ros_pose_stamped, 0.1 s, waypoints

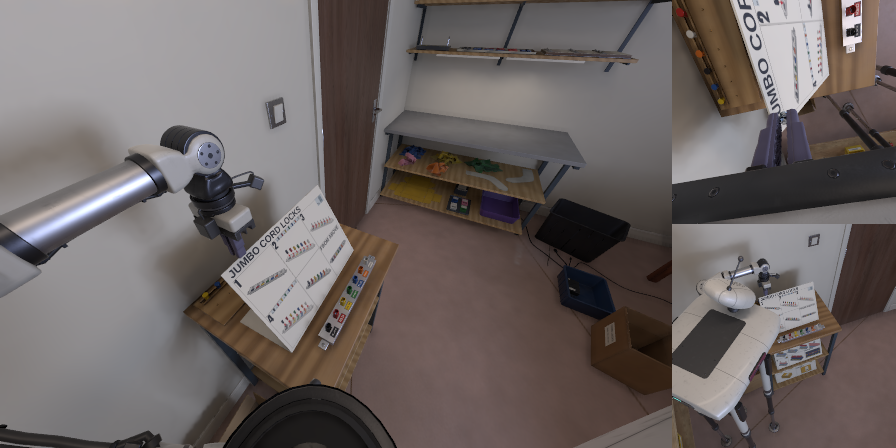R 624 103 313, 0 0 -100, -68 -74 0, 8. Base. Camera 251 -21 682, 72 -19 -66, -25 -97 0
pose: {position: {x: 0.6244, y: 0.1033, z: 0.3129}, orientation: {x: 0.932, y: -0.363, z: -0.001, w: 0.002}}
gripper: {position: 0.0080}
base: {forward: 0.0000, left: 0.0000, turn_left: 0.000}

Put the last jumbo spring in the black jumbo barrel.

pose: {position: {x: 0.5856, y: 0.0322, z: 0.2550}, orientation: {x: 0.929, y: -0.369, z: -0.002, w: 0.003}}
gripper: {position: 0.0001}
base: {forward: 0.0002, left: 0.0004, turn_left: 0.000}
